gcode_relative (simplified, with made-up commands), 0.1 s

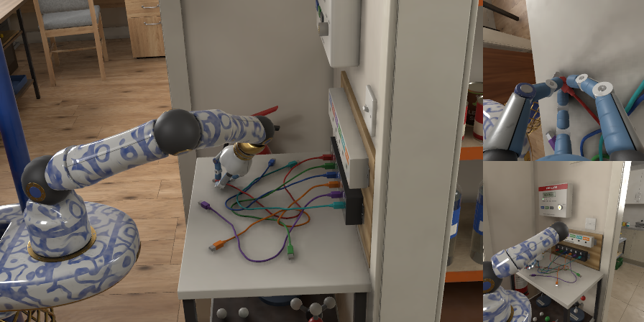R 423 308 879, -46 42 -78, 58 -52 -62, 10, tips 0 -10 146, 13 6 147, -13 7 147. Base. Camera 553 -1216 1763, -4 88 -48, 100 1 -6

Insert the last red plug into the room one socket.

G91 G1 X0.0 Y0.0 Z0.0 A0.0 B0.0 C0.0 S0.0
M100 (thumb) 0.0 1.0 -0.3
M100 (index) -1.2 -0.6 -0.6
M100 (middle) 1.2 -0.7 -0.6
